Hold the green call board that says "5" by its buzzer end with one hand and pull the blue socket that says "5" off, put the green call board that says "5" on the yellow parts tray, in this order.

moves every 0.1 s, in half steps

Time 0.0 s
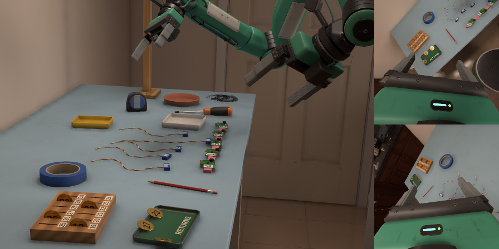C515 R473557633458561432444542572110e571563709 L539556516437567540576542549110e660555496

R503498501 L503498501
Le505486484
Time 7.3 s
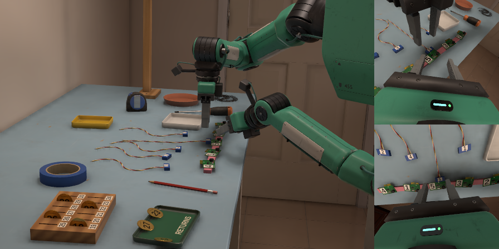C515 R516612655500600500508500600046e553572739 L532613648456550575586500551058e617612541

hold
hold
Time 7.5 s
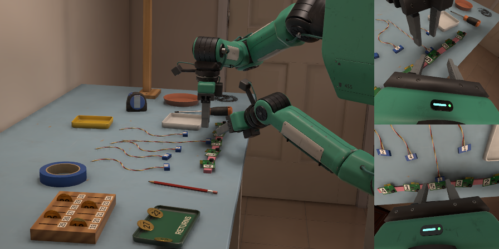C515 R516612655500600500508500600046e553571739 L532613648456550575586500551058e617612541

hold
hold
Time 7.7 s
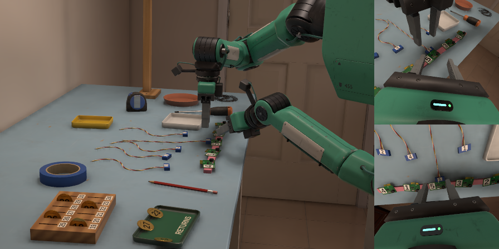C515 R516612655500600500508500600046e553571739 L532613648456550575586500551058e617612541

Le490492491
Le476476474
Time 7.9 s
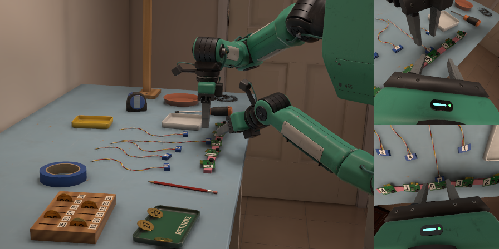C515 R516612655500600500508500600046e553571739 L532613648456550575586500551058e617611540

L502496499e468464462
Le464458462
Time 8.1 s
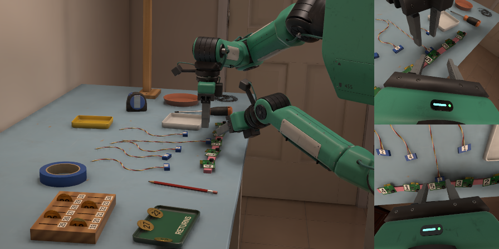C515 R516612655500600500508500600046e553571739 L532613648456550574586500551058e613608536

Le464456462
R505506503 L501502508500500500466e467462477
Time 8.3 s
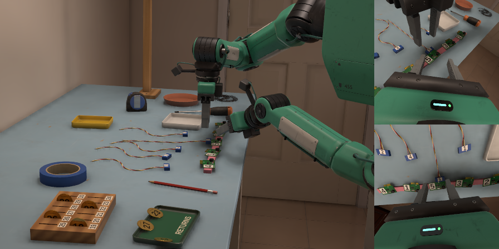C515 R516612655500600500508500600046e553572739 L532613648456550574586500551058e610603532

R509526508 L491512529e473480513
R513546513 L482522546500502500500
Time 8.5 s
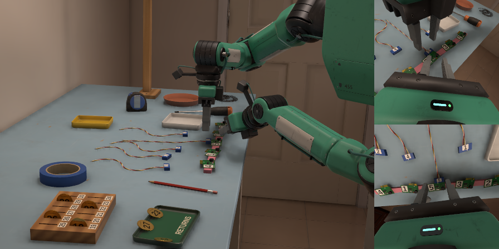C515 R517616656500600500508500600046e555572739 L531615652456550575586500551024e607601533

R512552511 L481528551
R508546506 L483528542e476490536
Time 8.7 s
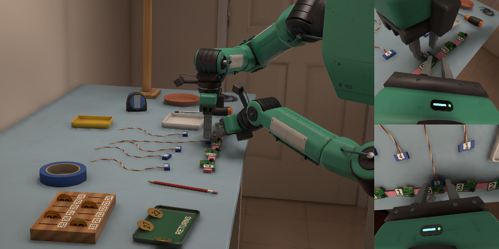C515 R518622657500600500508500600046e558573740 L529619657457550575587500550024e605601538

R504532501 L488522527e475482519
R502520499 L494512515e479482507
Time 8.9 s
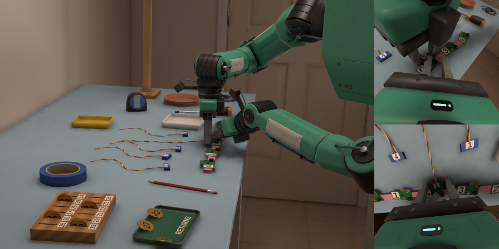C515 R518625657500600500508500600046e559574740 L527621660457550575587500550024e602599540

R502508499 L498506507e485484501
Le489486498
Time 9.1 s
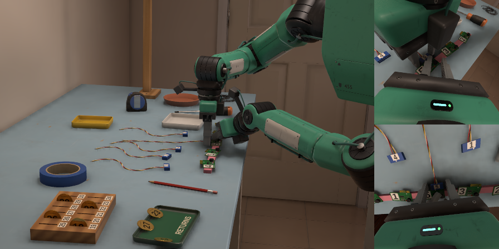C515 R518626657500600500508500600046e559574740 L527622660457550575587500550024e600597540

hold
hold
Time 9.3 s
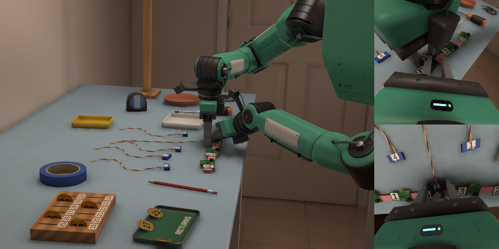C515 R518626657500600500508500600046e560574740 L527621660457550575587500550024e600597540

R502498499500500500460 L502498499500500500476
R502498499500500500460
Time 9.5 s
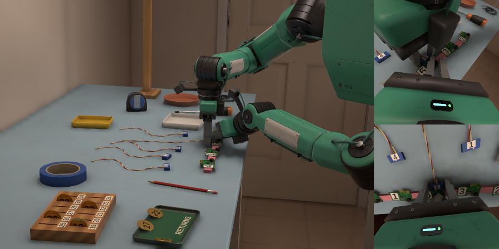C515 R518626657500600500508500600033e560574740 L527621660457550575587500550011e600597540

R502498499500500500460
R504498499500498500490
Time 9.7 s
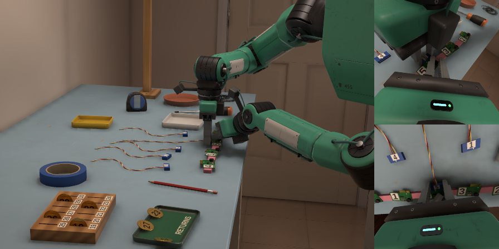C515 R518626657500600500508500600031e559574740 L527621660457550575587500550011e600597540

R504498501500500500490
R504498501500500500490
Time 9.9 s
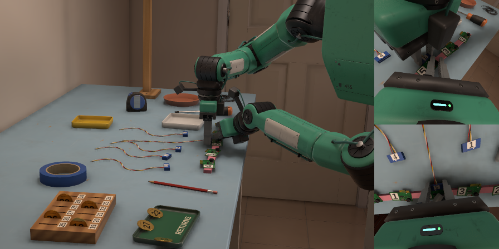C515 R518626657500600500508500600031e560574740 L527621660457550575587500550011e600597540

hold
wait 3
R498498501
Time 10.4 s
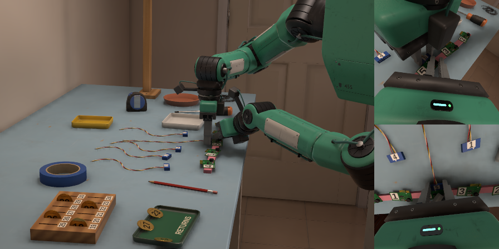C515 R518626657500600500508500600031e560574740 L527621660457550575587500550011e600597540

R492498501
R487498500
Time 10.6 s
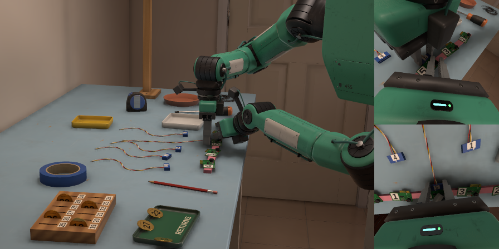C515 R517626657501600500508500600031e559574740 L526621660456550575586500550011e600597540

R484500501
R480500503
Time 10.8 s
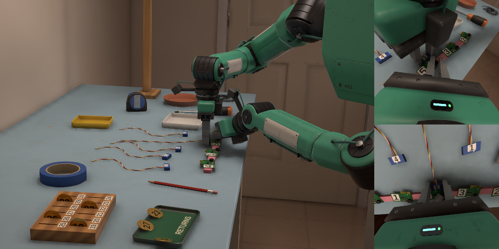C515 R516626657502600500508500600031e558574740 L526621660456550575586500550011e600597540

R478500503
R484502501
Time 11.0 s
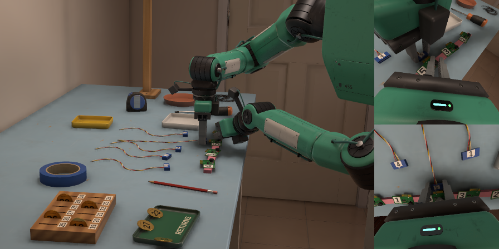C515 R514626658501600500508500600031e557574739 L527621660457550575586500550011e600597540

R492504501
R498506501
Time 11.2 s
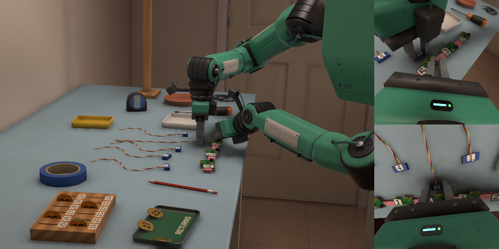C515 R512627658500600500508500600031e557574739 L527621660457550575587500550011e600597540

R500504500
R500500500
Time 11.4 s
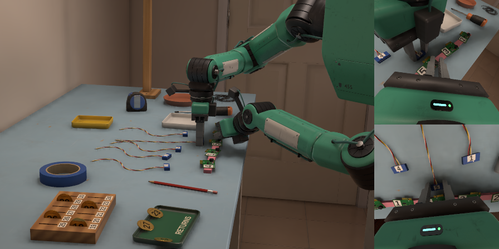C515 R512627658500600501508499600031e556574739 L527621660457550575587500550011e600597540

hold
hold
hold
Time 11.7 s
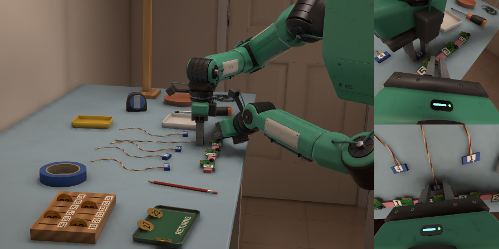C515 R512627658501600501508499600031e556574739 L527621660457550575587500550011e600597540

R500500500498500501513 L503498501500500500514
hold
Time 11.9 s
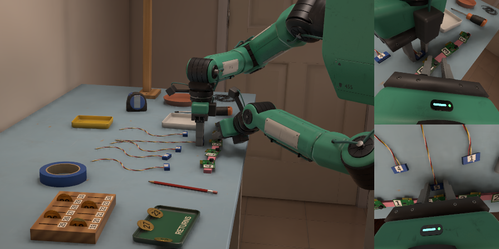C515 R512627658500600500508500600044e557574739 L527621660457550575587500550025e600597540

hold
hold
R500498500 L503496497
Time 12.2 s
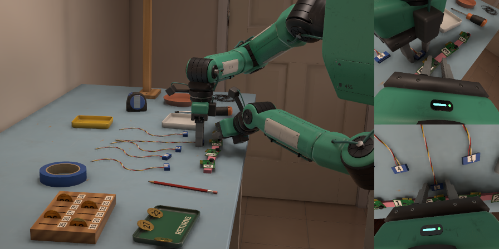C515 R512627658501600500508500600044e557574739 L527621660457550575587500550025e600597540

R492482503499496504500 L509482484
R487464504496490508500 L518468471500498500500
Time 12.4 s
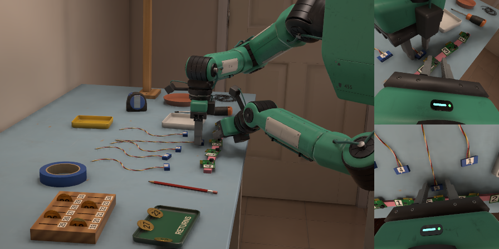C515 R510625658499600500506501600044e557574739 L528619658457551575586500550025e600596538

R487462504491482511500 L519456456500488500500
R490468501489474517500 L514450442499476498500
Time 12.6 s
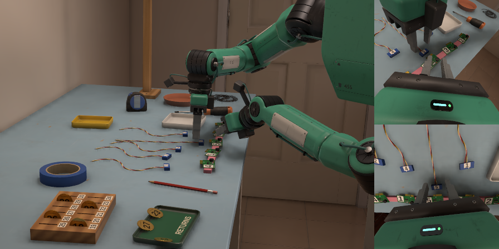C515 R509621659494600495498505600044e559573740 L529615653452551572583500555025e602598535

R490472501488472521500e554524505 L506450437497468499500
R492474503486472522500e566532501 L496452432497466497500
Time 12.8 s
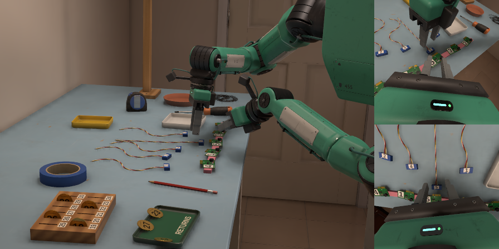C515 R508618659487599490487509599044e565575741 L529609645444552565576500565025e607601533

R495476504486470520500e570532500 L489456430497466497500
R500478506487470519500e575540490 L484458427497466497500
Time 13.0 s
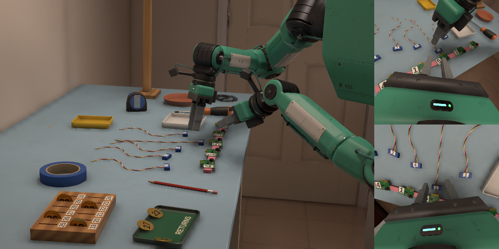C515 R507616659482597483475512596044e572578741 L528605638438553557567499574025e609603531

R506480506488472521500e583544484 L484460427497466497500
R511484507486472522500e589548476 L484458427497464499500
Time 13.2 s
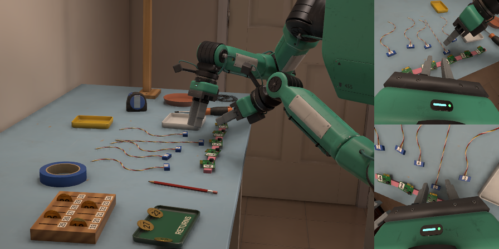C515 R508614660477594476464514592044e581583739 L526601630432555548558499582025e610603530

R515488508486470522500e587532481 L486458427497464499500
R517492507486470520500e585530477 L486460427497466497500
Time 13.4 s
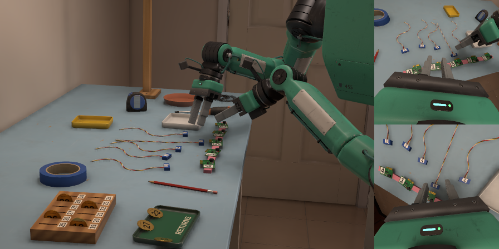C515 R509613661474592470455516588044e591587736 L524597624428555541549499587025e611604530

R520496508487472519500e585532469 L487462430497468497500e485478482
R522498507487472519500e583522470 L488466439497472499500e473454465
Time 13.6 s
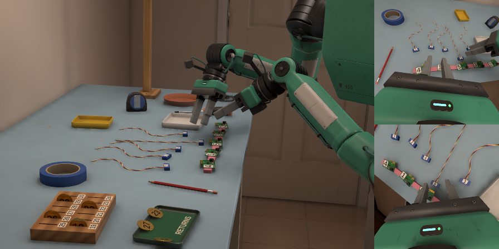C515 R511613662470587461442516580044e600591733 L522592615423557530536500593025e610602528

R523498505488470521500e580526462 L493478462499482498500e478462472
R525500506488470521500e575524460 Le489484491
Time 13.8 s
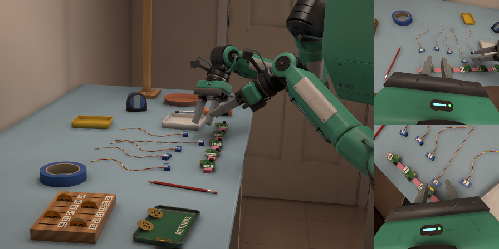C515 R514613662469583454432515572044e608593729 L521591611422557526531500595025e608597524

R527500506486472520500e568508471 L502498499
R529498505486472520500e562510466
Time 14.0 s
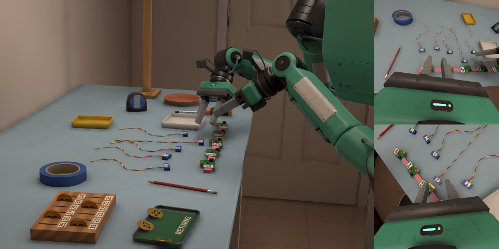C515 R517613663468578446424514564044e616594726 L521591612422558526531500595025e607597524

R533498504487470519500e556520454
R532498502487470519500e550514462
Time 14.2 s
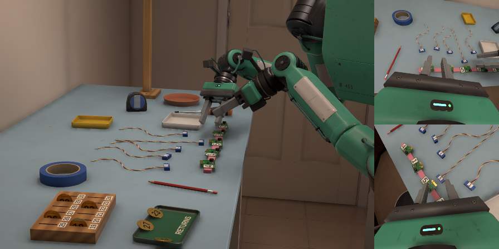C515 R520613663469573439417511554044e622596721 L521591612422558526531500595025e607597524

R534500501487470519500
R537500502487470519500 L503498501
